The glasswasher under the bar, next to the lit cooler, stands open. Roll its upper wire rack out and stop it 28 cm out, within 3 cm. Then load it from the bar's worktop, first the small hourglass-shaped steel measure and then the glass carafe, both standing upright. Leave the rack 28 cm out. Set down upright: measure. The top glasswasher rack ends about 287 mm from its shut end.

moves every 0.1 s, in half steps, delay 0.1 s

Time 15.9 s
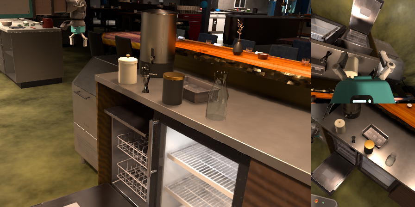C520 R403557618499600501411499545070e390508596

hold
R502500502502496498500
R508500506508490494497
R514498512514484490500
R518496518518478488500
R520494520518474484500
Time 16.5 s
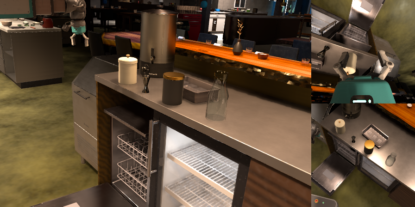C520 R405557620504600508407501537067e390508595

R520492520518472482496
R520490520516472480500
R522488520516474480497
R520488522514474478500
R520486522514476476500
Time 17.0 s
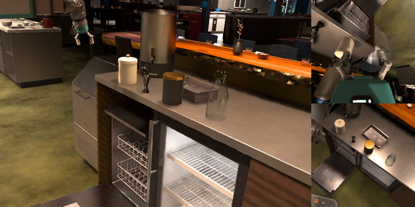C520 R411554625517595526402514513062e389508592

R520482520512476474500
R520482518510476472496
R520480520508478472500
R520478520508478472497
R520476520506480470500
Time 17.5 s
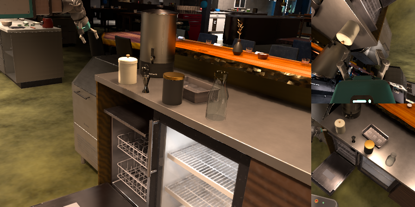C520 R416550631533585540408538494057e388508590

R520474518506480468500
R520474518504482468500
R522474518502484468496
R522472520500484466500
R520470518500484466497
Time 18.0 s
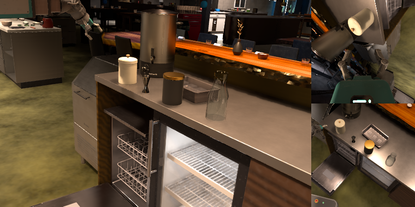C520 R422543636549572550426564481052e386508590

R518470518498486466500
R518470518496488466500
R518470518496490468500
R516472514496492472500
R512478510496494478500
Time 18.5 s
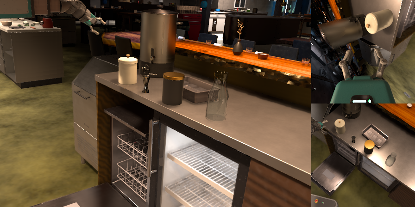C520 R427535641562556555451582471051e385508592

R508484508498496484497
R504490504498498490500
hold
hold
hold
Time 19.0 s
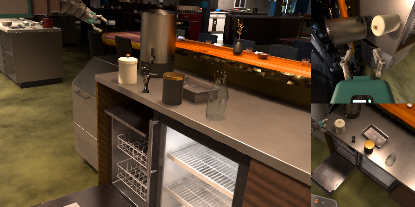C520 R429533642567550555461586468048e384508594

hold
hold
R500502500
R500508500e500510500
R500518500e500520500
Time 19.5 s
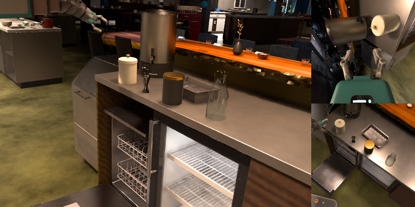C520 R429533642566551555461586468048e384508594

R500524500e500526498
R500530500e500530500
R500536500e500538500
R500542500e500542500
R500548500e502542500
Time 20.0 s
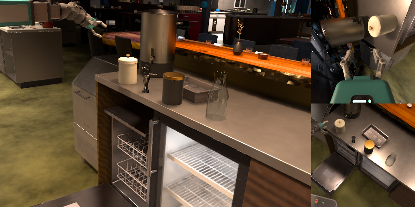C520 R429541642567550555461586468048e384515594

R500552500e502544502
R500554500e502544502
R500552500e502544500
R500552500e502544500
R500552498e502544500
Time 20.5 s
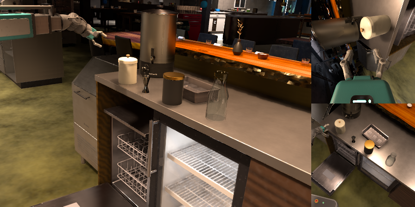C520 R429554642566552555460586467048e385528594

R500550500e500544500
R500548500e500544500
R500548500e500544500
R500550500e500544500
R500550500e500544500
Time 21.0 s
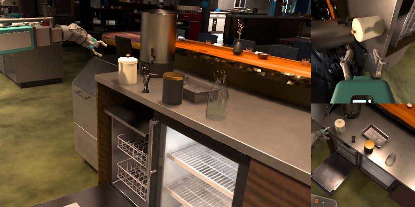C520 R429566642566552555460586467048e385540594

R500550500e500544500
R500550500e500544500
R500550500e500544500
R500552498e500544500
R500552498e500544500
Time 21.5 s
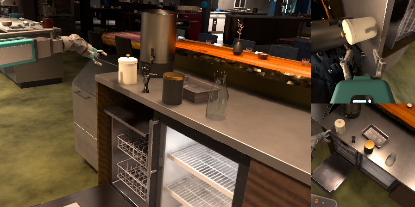C520 R429579642566552555460586467048e385553594

R500548500e500544500
R500550500e500544500
R500550500e500544500
R500550500e500544500
R500550500e500544500
